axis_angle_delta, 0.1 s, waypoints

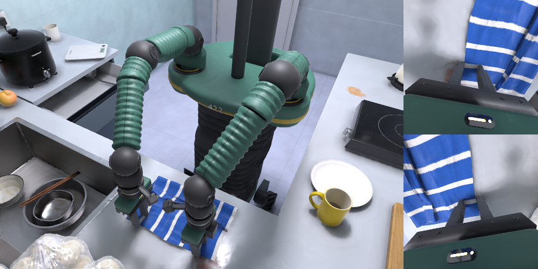R 619 -37 869, 0 0 -100, 100 7 0, 32. L 604 164 869, 0 0 -100, -100 -6 0, 32. Base. Camera 943 363 1669, -63 -36 -68, -50 87 0

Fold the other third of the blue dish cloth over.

right position: -0.1 0.0 -0.8; rotation: 0.13 -0.16 0.98 0.7
left position: -0.3 0.0 -0.9; rotation: -0.02 -0.03 1.00 0.7
base: 0.0 0.1 0.0
